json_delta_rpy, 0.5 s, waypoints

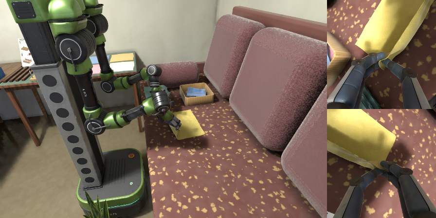R 473 -213 786, 55 7 -84, 58 -75 32, 0, tips 0 -4 146, 12 6 148, -12 3 147. L 459 13 784, 52 -19 -83, -76 -54 -35, 0, tips 0 8 145, 12 -1 146, -12 -4 147. Base. Camera 322 -1043 1454, 9 83 -55, 99 -14 -5

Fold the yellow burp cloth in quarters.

{"right": {"position": {"x": 72.0, "y": 9.2, "z": -8.4}, "rotation": {"roll": 0.3, "pitch": -0.1, "yaw": 0.1}, "grip": 0.01, "thumb": {"thumb_x": 0.0, "thumb_y": 13.9, "thumb_z": -6.6}, "index": {"index_x": 0.0, "index_y": -14.0, "index_z": -6.7}, "middle": {"middle_x": 0.0, "middle_y": -11.4, "middle_z": -5.4}}, "left": {"position": {"x": 64.7, "y": 8.2, "z": -8.2}, "rotation": {"roll": 2.7, "pitch": 3.6, "yaw": -0.7}, "thumb": {"thumb_x": 0.0, "thumb_y": -26.4, "thumb_z": -16.1}, "index": {"index_x": 0.0, "index_y": 19.7, "index_z": -11.8}, "middle": {"middle_x": 0.0, "middle_y": 22.5, "middle_z": -12.5}}, "base": {"forward": 0.1, "left": 0.0, "turn_left": 0.0}}
